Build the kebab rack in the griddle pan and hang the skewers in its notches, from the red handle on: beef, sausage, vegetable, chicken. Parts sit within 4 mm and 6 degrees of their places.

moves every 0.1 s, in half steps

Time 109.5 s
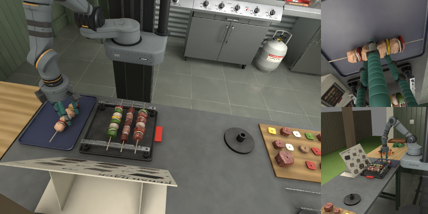C547 R412666382500600500467500594059e418540411

hold
hold
R500500500500500500493
hold
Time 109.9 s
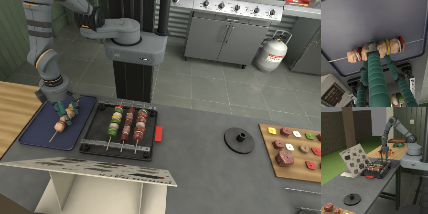C547 R412666382500600500467500594057e418540411

hold
hold
hold
R500474500
R502446499
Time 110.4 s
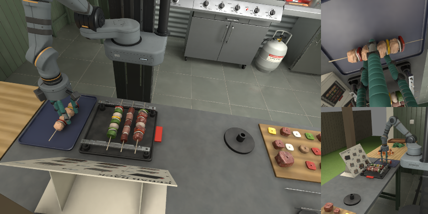C547 R412662382500600500467500594057e419539412

R515416499
R532402495
R567414486500496500500
R601442479502492499500
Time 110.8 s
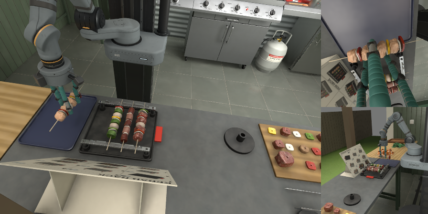C547 R423644380500600499465501594056e425528422

R620474474502490499500
R624496473502490499500
R616516476500492500500
R601530479499494498500
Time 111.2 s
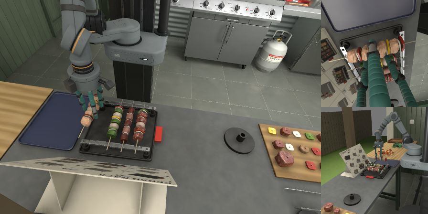C547 R448644375499600500459499591056e439528416

R566538488499496498500e535524467
R532538494
R508524497
R500508500
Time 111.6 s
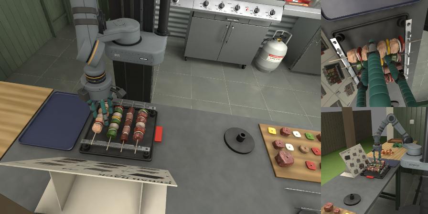C547 R455651373500600500458500591056e445532410

hold
hold
R500510500
R500520500502500499500
